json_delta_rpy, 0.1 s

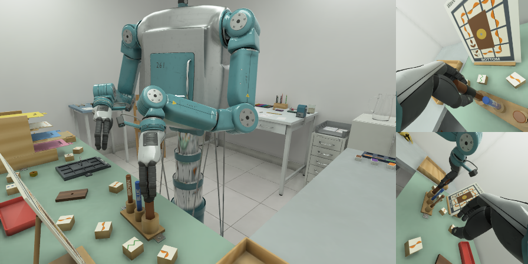R 376 -79 172, 31 18 -93, 64 69 34, 28, tips 15 25 125, 21 68 125, 4 69 125. L 441 167 129, 0 0 -100, -75 -66 0, 29, tips 16 -24 125, 24 -68 125, 6 -69 126. Base. Camera 803 512 417, -83 -48 -28, -50 87 1

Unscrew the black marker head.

{"right": {"grip": 0.29}, "left": {"rotation": {"roll": 0.2, "pitch": 0.0, "yaw": -11.3}, "grip": 0.32, "thumb": {"thumb_x": -1.1, "thumb_y": 0.0, "thumb_z": 0.0}}}
